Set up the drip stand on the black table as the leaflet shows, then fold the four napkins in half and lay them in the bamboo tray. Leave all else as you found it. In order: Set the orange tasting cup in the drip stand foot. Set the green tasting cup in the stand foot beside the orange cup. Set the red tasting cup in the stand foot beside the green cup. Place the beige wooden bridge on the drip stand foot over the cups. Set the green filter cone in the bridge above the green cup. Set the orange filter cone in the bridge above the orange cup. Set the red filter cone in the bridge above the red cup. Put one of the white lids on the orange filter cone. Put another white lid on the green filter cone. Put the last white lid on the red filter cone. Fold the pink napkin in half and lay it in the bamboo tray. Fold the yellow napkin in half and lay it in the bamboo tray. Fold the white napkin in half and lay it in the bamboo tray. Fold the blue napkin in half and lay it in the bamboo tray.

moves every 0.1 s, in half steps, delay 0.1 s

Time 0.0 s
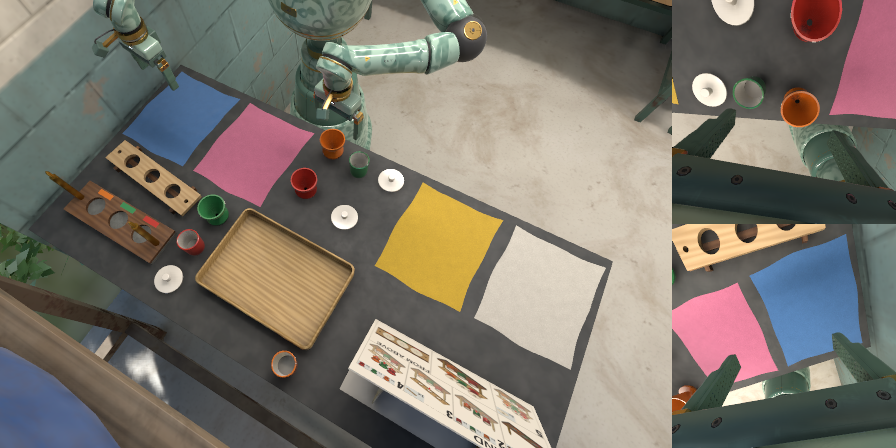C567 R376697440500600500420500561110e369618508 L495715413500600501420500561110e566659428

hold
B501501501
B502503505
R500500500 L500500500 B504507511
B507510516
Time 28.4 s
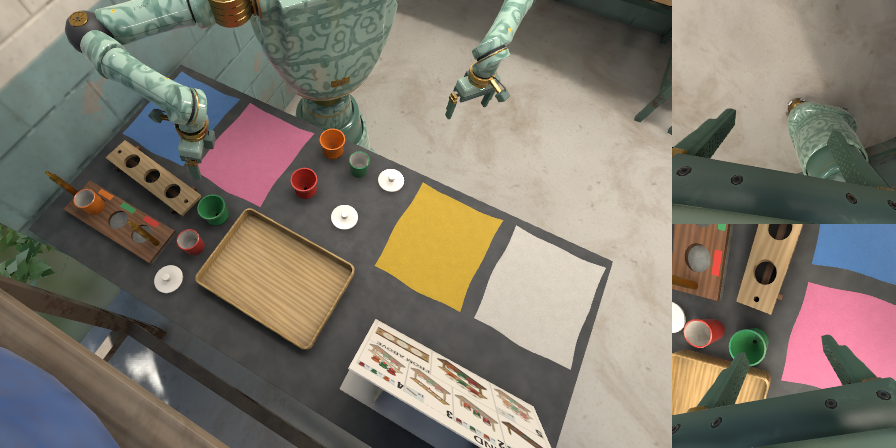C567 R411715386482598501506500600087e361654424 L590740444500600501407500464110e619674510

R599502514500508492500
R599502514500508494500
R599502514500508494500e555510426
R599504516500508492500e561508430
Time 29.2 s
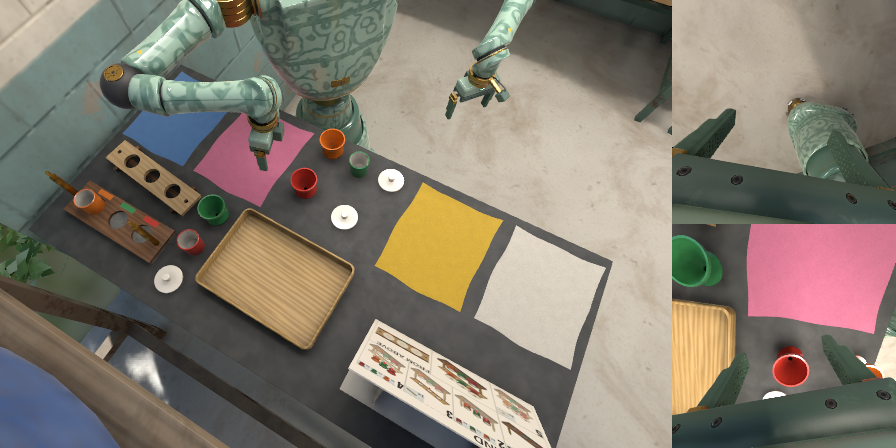C567 R454716393491600501518501598087e389660392 L590740444500600501407500464110e619674510

R597508518500508494500
R597508520500508494500
R597510520498508492500
R597512520498508492503
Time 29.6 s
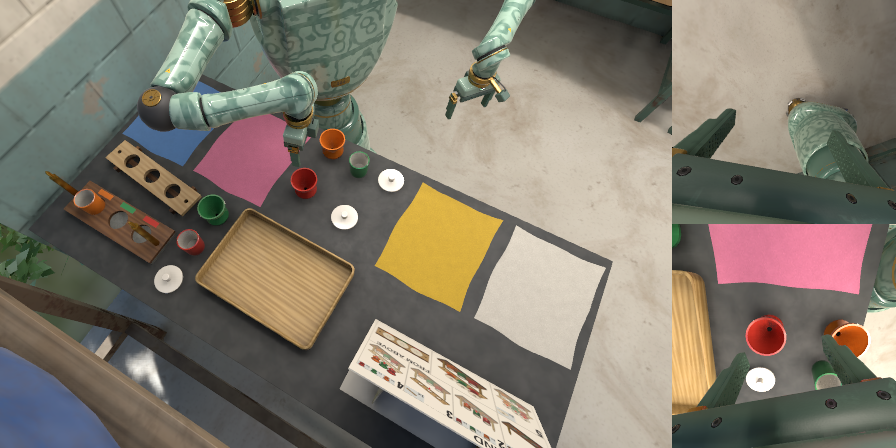C567 R476718397496600501524500597087e409666383 L590740444500600501407500464110e619674510

R593514520500508494500
R593520520500506494506
R587534519498506496500
R579544517498504498503
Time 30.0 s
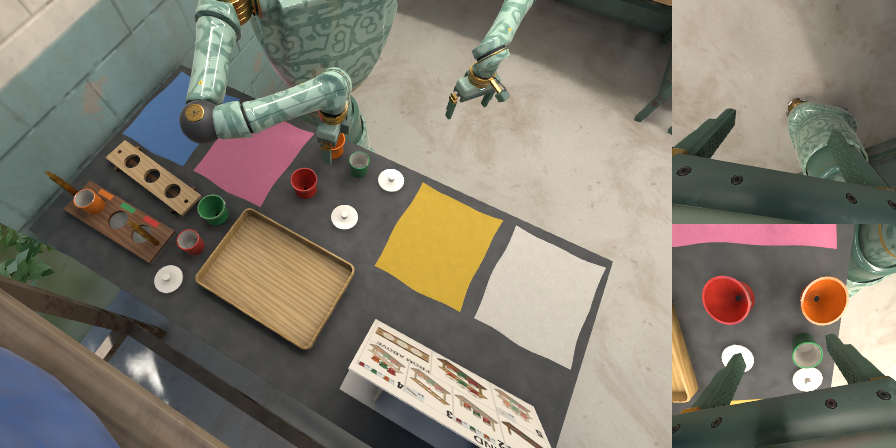C567 R497722401499600500530500596096e430671381 L590740444500600501407500464110e619674510

R561540514500504498500
R540532510
R520518505
R506506502
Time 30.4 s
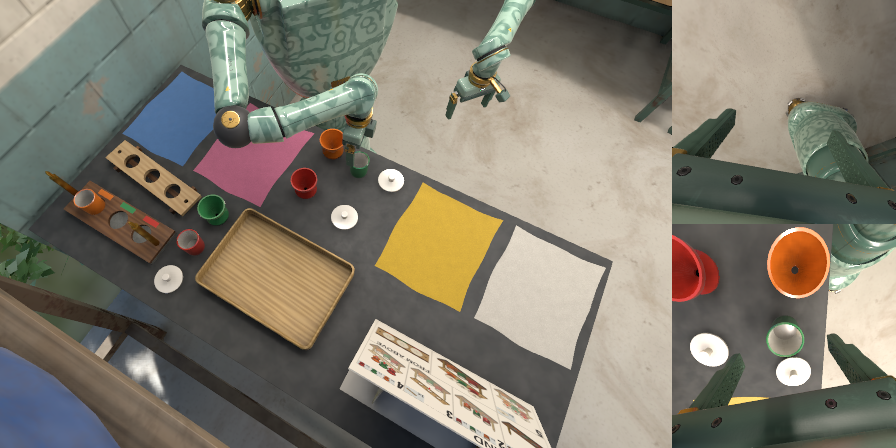C567 R509730404500600500532500595099e440676383 L590740444500600501407500464110e619674510

R500500500
hold
hold
hold
R500508498
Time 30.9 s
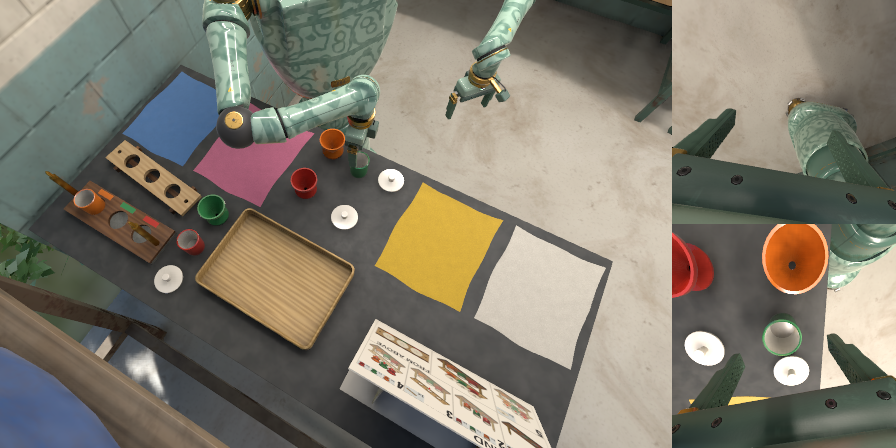C567 R509731404500600500532500595099e440676383 L590740444500600501407500464110e619674510

R500520498e498518506
R502532496
R502540496
R500542498e500516504
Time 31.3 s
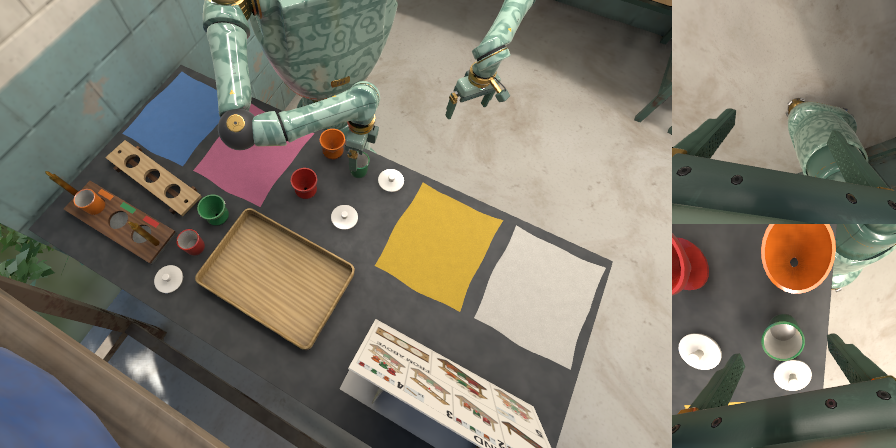C567 R509737404500600500532500595099e439680384 L590740444500600501407500464110e619674510

R500544498e500510502
R500542498e500512506
R500540500
R500534502
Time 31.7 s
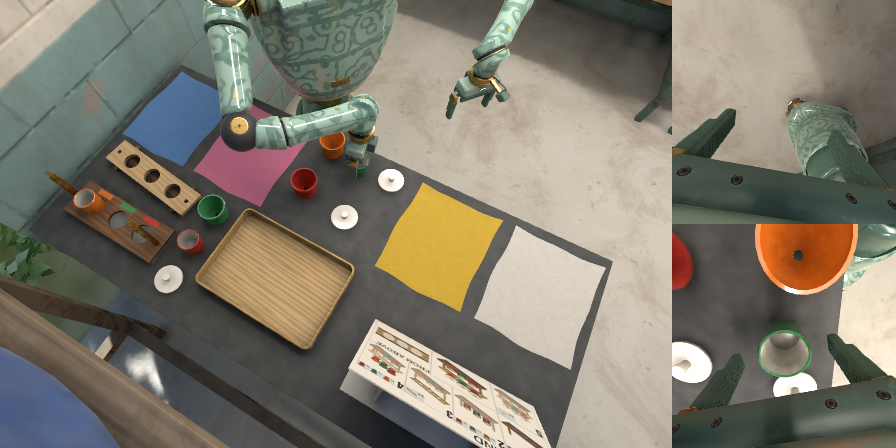C567 R509748403500600500532500595099e440684386 L590740444500600501407500464110e619674510

R500524502
R500512500
hold
hold
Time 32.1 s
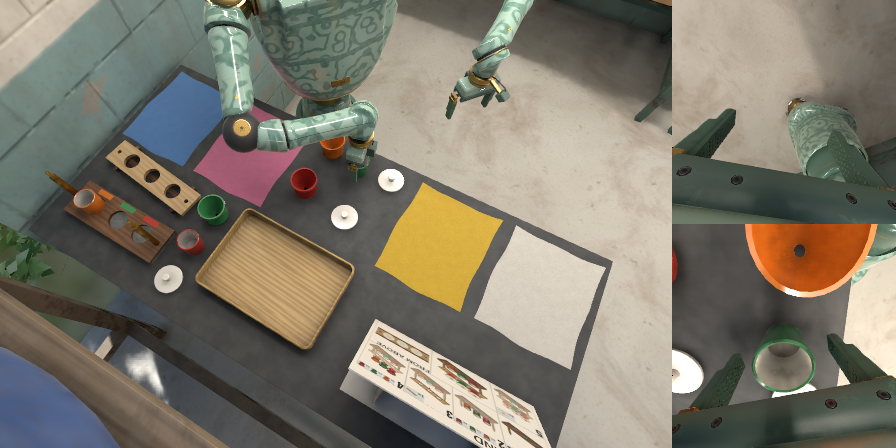C567 R510750403500600500532500595099e440685387 L590740444500600501407500464110e619674510

hold
R498498500500500500497
hold
R498498502500502500497
hold
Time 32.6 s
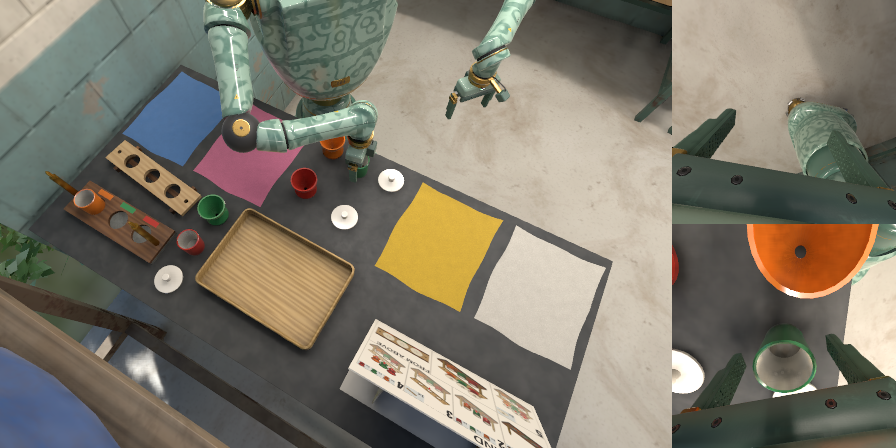C567 R509750403500600500532500595093e439685387 L590740444500600501407500464110e619674510

R500500500500500500497
R500500500
R500500502500500500497
hold
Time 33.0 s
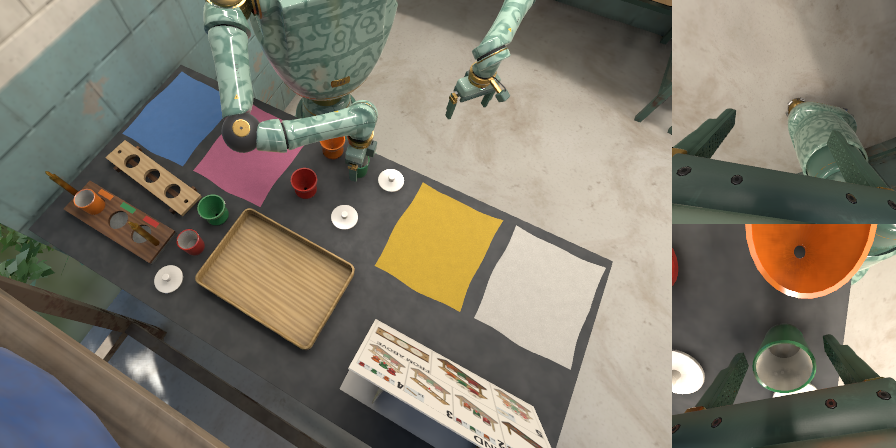C567 R509750403500600500533500595087e439685387 L590740444500600501407500464110e619674510

R500498500500500500497
hold
R500498500500500500497
hold
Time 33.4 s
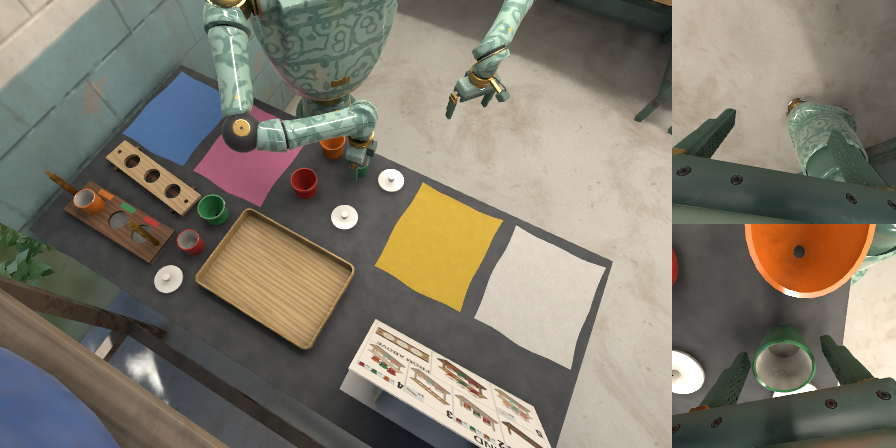C567 R509750403500600500533500595081e439685387 L590740444500600501407500464110e619674510

R498500500500500500497
hold
R500500502500500500497
hold
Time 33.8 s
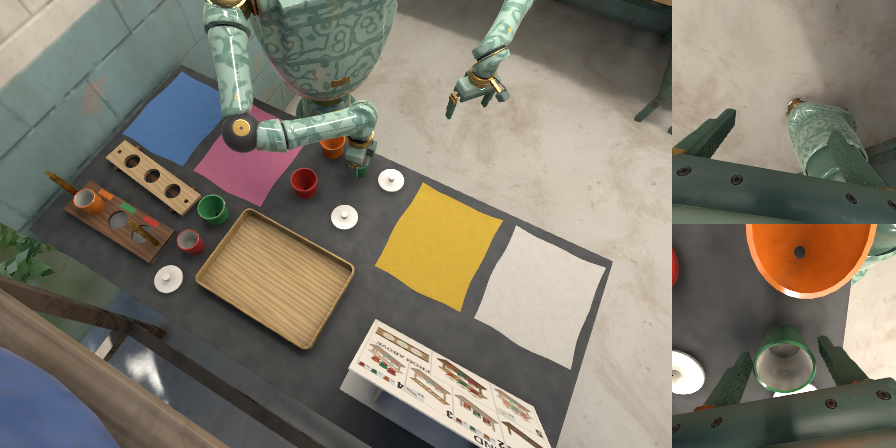C567 R509750403500600500533500595075e439685387 L590740444500600501407500464110e619674510

R500500500500500500497
hold
R498498500500500500497
hold
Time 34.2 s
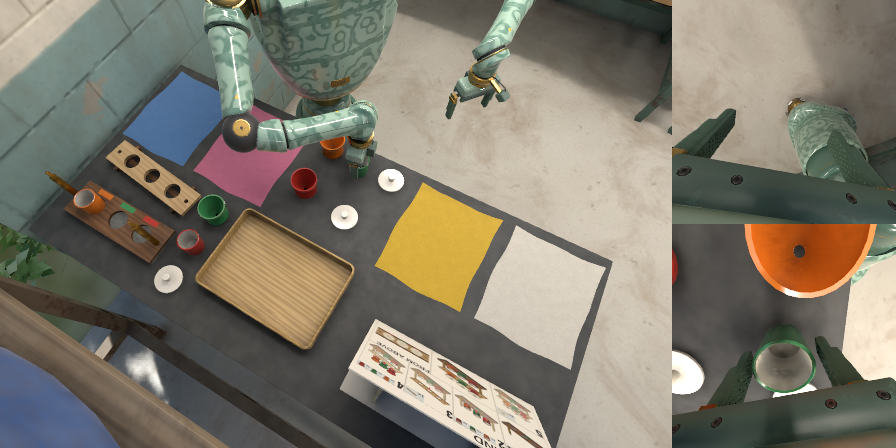C567 R509750403500600500533500595069e439685387 L590740444500600501407500464110e619674510

R500498502500500500497
hold
R500500500500500500497
hold
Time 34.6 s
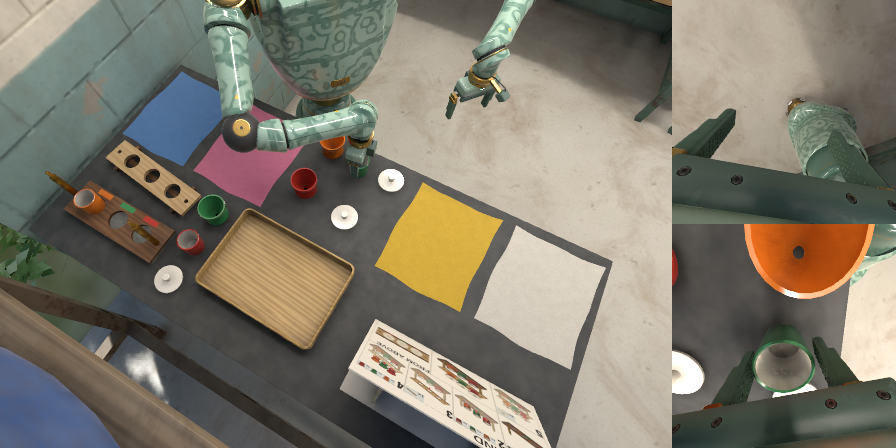C567 R509750403500600500533500595063e439685387 L590740444500600501407500464110e619674510

R498500500500500500497
hold
R500500502500500500497
hold
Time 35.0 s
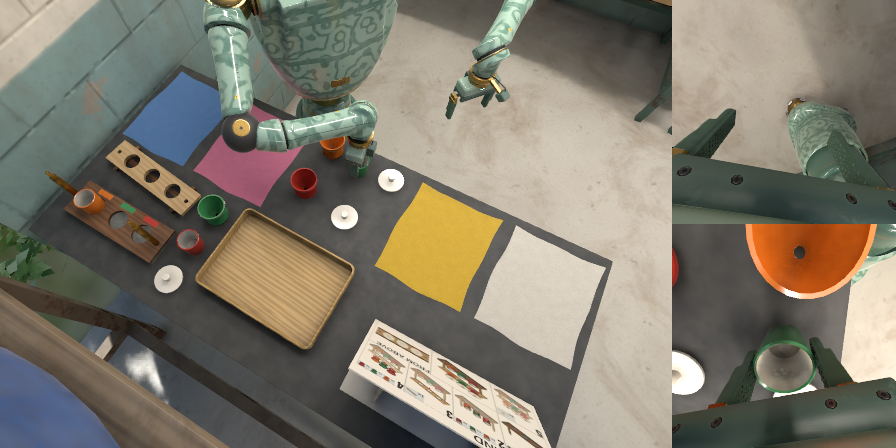C567 R509750403500600500533500595058e439685387 L590740444500600501407500464110e619674510

R500498500500500500497
hold
R500500500500500500497
R500500500500500500497
R500498502500500500497
R500498502500500500497
R500500500498500498497
R498500500498500498497
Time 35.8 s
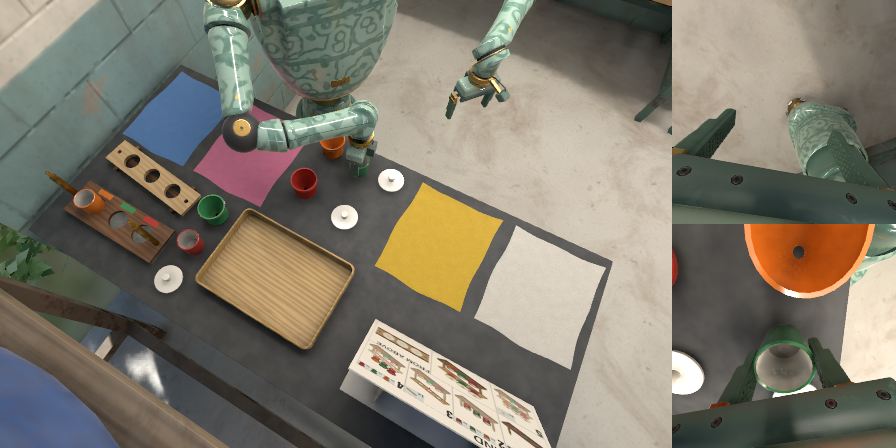C567 R509750403500600500533500595057e439685387 L590740444500600501407500464110e619674510

R498498500500500500500
R498488500
R500470502500498500497
R498448502500498500497
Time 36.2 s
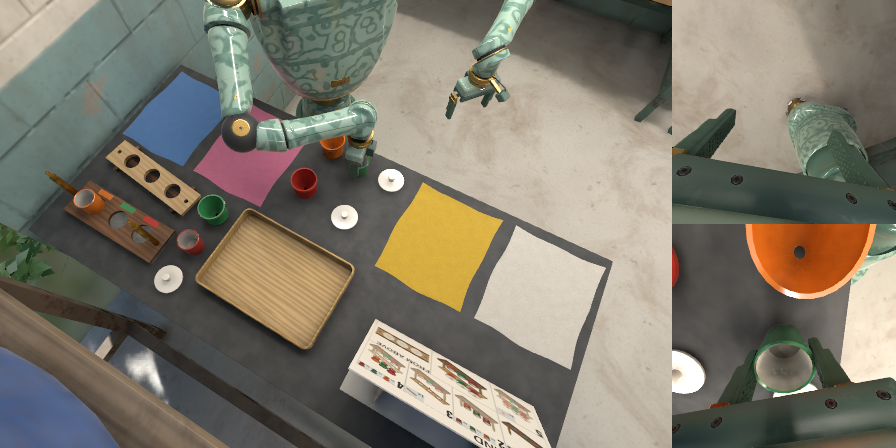C567 R509748403500600500532500595057e439684386 L590740444500600501407500464110e619674510

R498426500500500502497
R484418497500500502497
R462426494500498500497
R441438488500500500497
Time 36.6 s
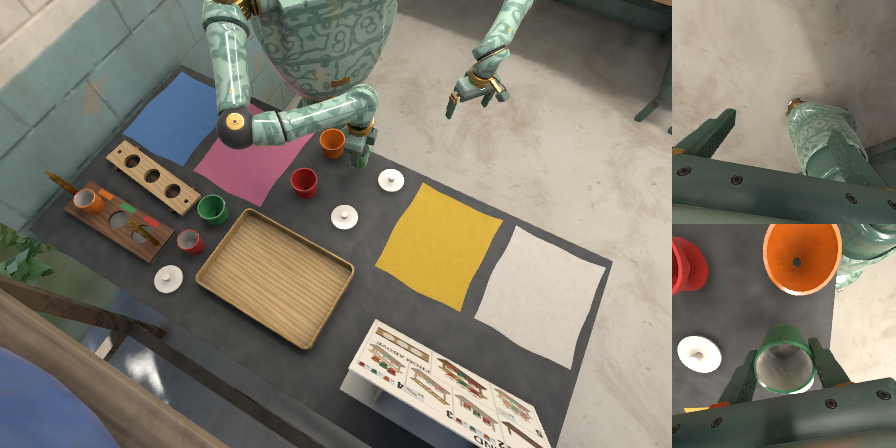C567 R507733403500600500532500595057e435674382 L591740444500600501407500464110e619674510

R429448487500500500497
R423458485500500500497
R417470483502502502497
R415478483
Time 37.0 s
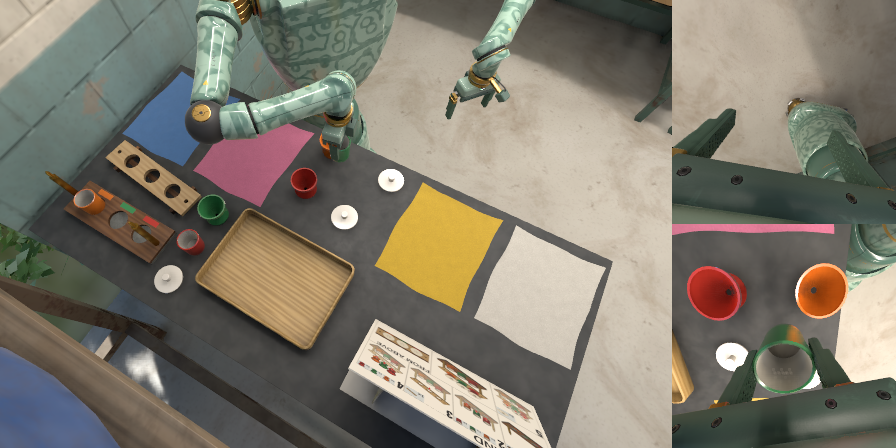C567 R491722400500600500532500595057e418667382 L590740444500600501407500464110e619674510

R413484481500502502497
R411488482
R411488482500504500500
R413488483
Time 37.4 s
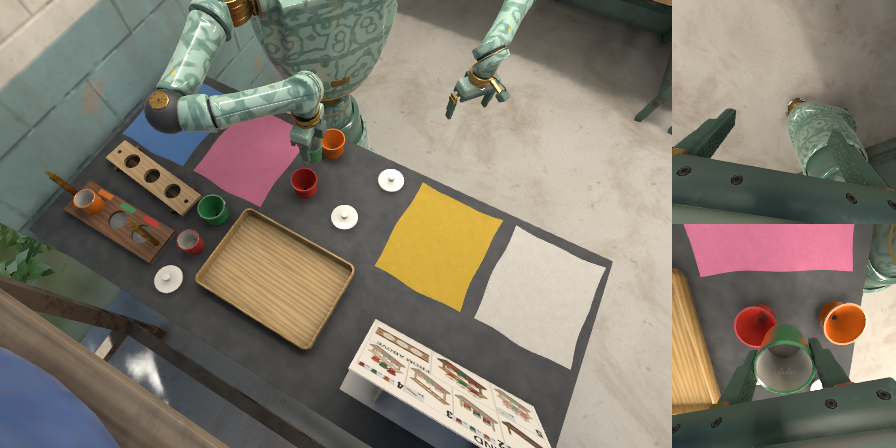C567 R472719396500600500533500594057e397663388 L590740444500600501407500464110e619674510

R411490484
R411492484500504502500
R413492481
R413492481
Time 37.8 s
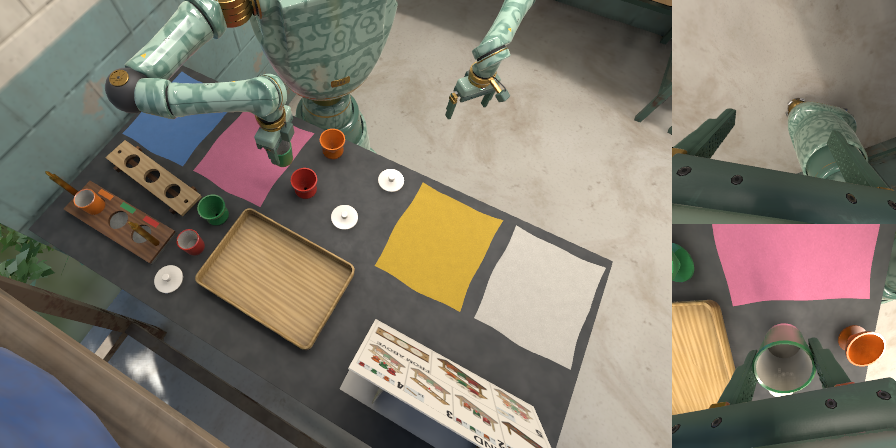C567 R452717392500600500536500593057e378658401 L590740444500600501407500464110e619674510

R413494483500502500500
R413494483500504500500
R413496483
R413496481500502502500
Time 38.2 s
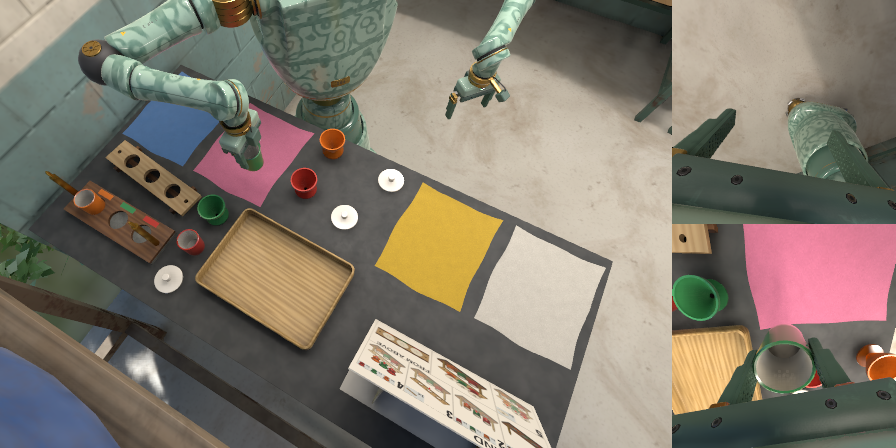C567 R430715388500600500537499593057e364655418 L590740444500600501407500464110e619674510

R413496481498504502500
R415496481
R413498483500502500500
R413498483500504500500
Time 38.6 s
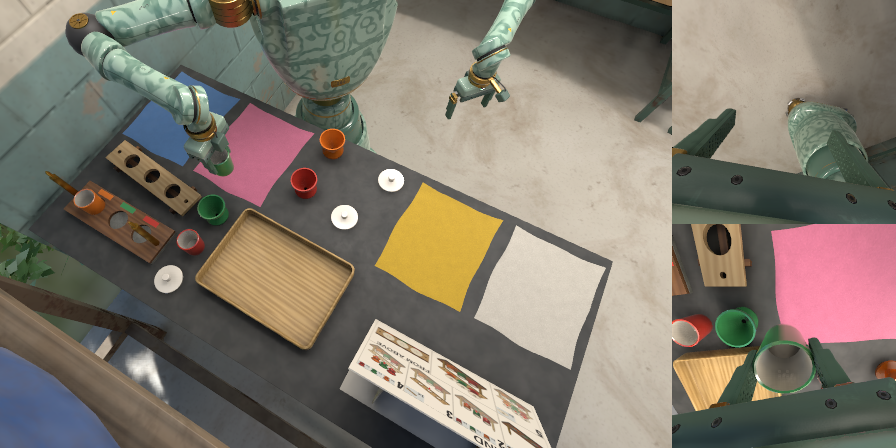C567 R413715384500600500539500592057e358652432 L590740444500600501407500464110e619674510

R413498485
R411500488500504502497
R414500491e490496542
R414500491
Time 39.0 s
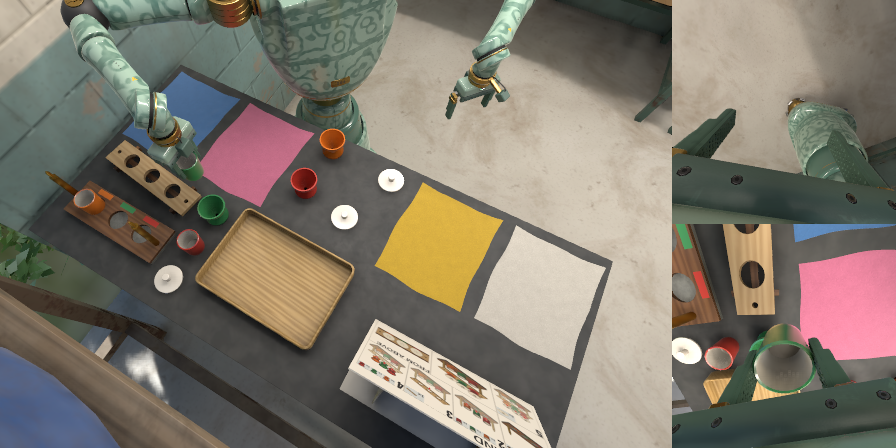C567 R394715381500600500541500591057e355649443 L590740444500600501407500464110e619674510

R412500492500504500500
R412502493
R414502493498502502497
R414502491498502502497e498500512
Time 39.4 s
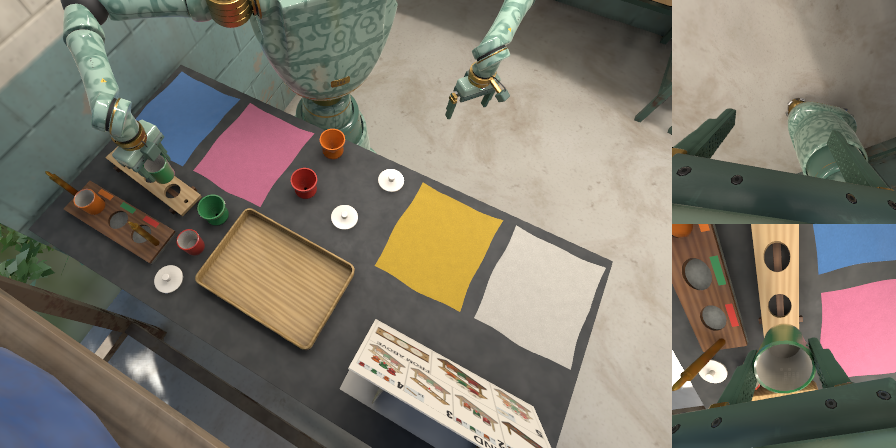C567 R374716380500600500543499590057e354647448 L590740444500600501407500464110e619674510

R412502490500504500500e500502502
R411504486500504500500e500504496
R415504481500504502497
R419506473500504502500
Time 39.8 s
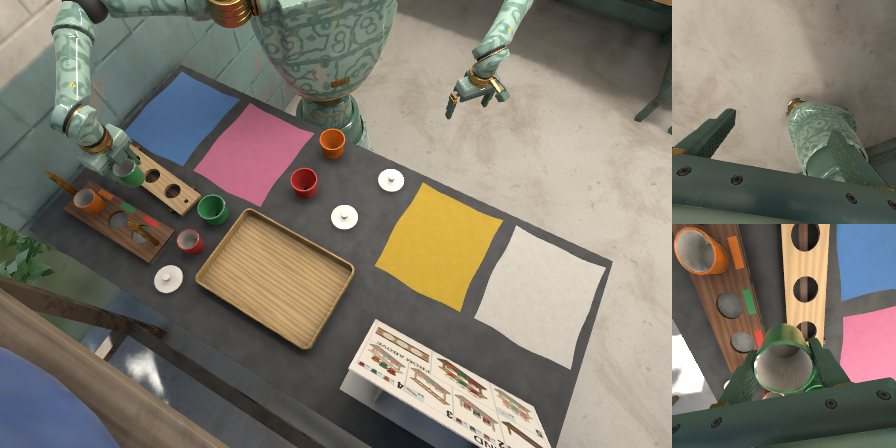C567 R354716377501600500545500589057e354648447 L590740444500600501407500464110e619673510

R424510461498504502500
R438522452
R458544448
R474564453
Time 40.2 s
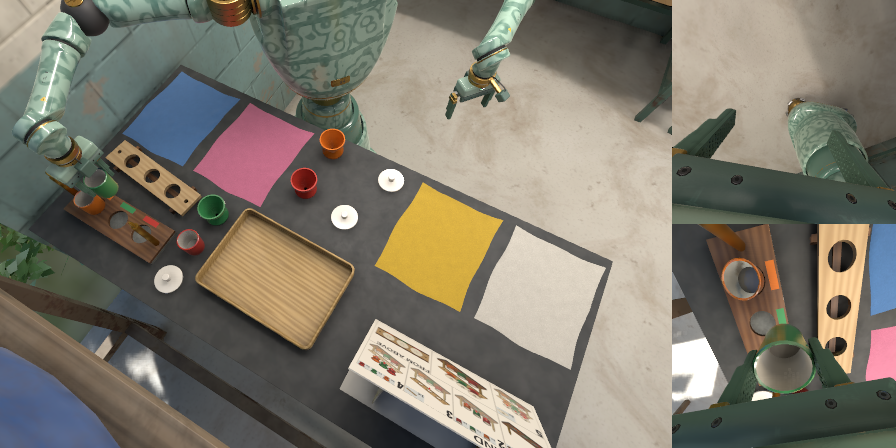C567 R339721368500600500547500588057e357651435 L590740444500600501407500464110e619674510

R485576463
R491572476
R496556488
R500536494500502500497
